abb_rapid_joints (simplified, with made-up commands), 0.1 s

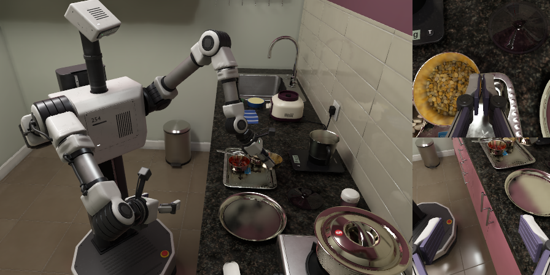R joints 124 1 66 51 -95 46, 600 -84 213, -39 78 -48, 88 47 6, 90. L joints 141 18 116 64 36 127, 588 430 102, 47 46 -75, 59 -80 -11, 3. Torso joints 622. Camera 1173 -418 801, -65 57 -50, 66 76 0
T_ROB_R: MoveAbsJ [124.2,0.7,65.8,51.2,-94.6,45.5], v10, fine, tool0;
T_ROB_R: g_MoveTo 89.9;
T_ROB_L: MoveAbsJ [141.4,17.9,116.4,64.5,35.7,126.7], v10, fine, tool0;
T_ROB_L: g_MoveTo 2.8;
Set_torso [622.0];

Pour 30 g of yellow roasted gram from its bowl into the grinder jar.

T_ROB_R: g_MoveTo 90.5;
T_ROB_L: MoveAbsJ [143.5,27.0,111.5,57.0,31.8,122.1], v400, fine, tool0;
T_ROB_L: g_MoveTo 0.0;
